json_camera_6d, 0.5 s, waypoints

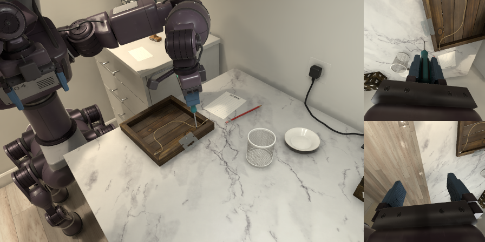R -327 -66 634, 10 75 66, 81 -45 39, 94. L 28 -67 794, 16 71 69, -21 -65 73, 22. Camera 694, -10 -75 -66
{"right": {"position": [-0.327, -0.066, 0.634], "rotation": [-0.583, -0.490, 0.648, 0.806, -0.450, 0.385], "gripper": 0.094}, "left": {"position": [0.028, -0.067, 0.794], "rotation": [-0.964, 0.261, -0.045, -0.212, -0.654, 0.726], "gripper": 0.022}}

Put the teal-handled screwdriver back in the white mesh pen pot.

{"right": {"position": [-0.327, -0.066, 0.634], "rotation": [-0.583, -0.491, 0.647, 0.806, -0.450, 0.385], "gripper": 0.094}, "left": {"position": [0.130, -0.054, 0.721], "rotation": [-0.918, 0.365, 0.155, -0.187, -0.743, 0.642], "gripper": 0.000}}
